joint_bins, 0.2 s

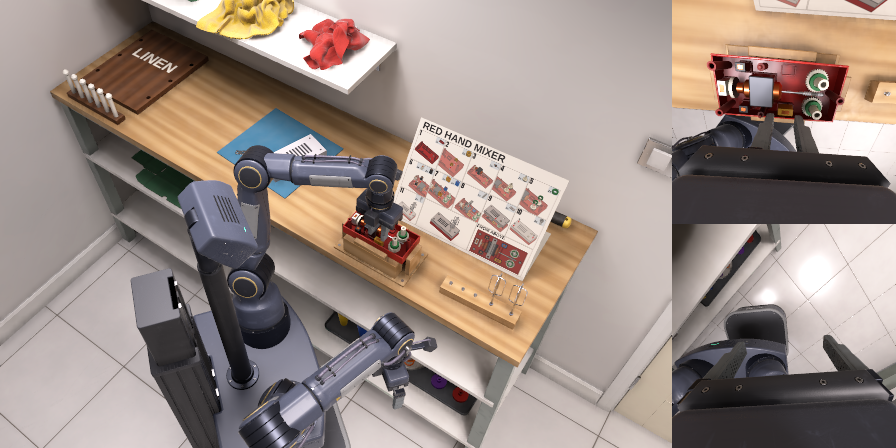R joints -41 -12 -21 108 -23 91 22, 296 -242 67, 0 0 -100, -1 -100 0, 110. L joints -27 14 4 78 -18 99 66, 400 127 131, -1 0 -100, 60 -80 -1, 28. Torso joints 298. Base. Camera 17 -838 1484, 17 60 -79, 95 -30 -2

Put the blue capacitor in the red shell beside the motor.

128 128 128 128 128 128 128 255 129 122 127 126 128 135 124 65 128 128 128 128
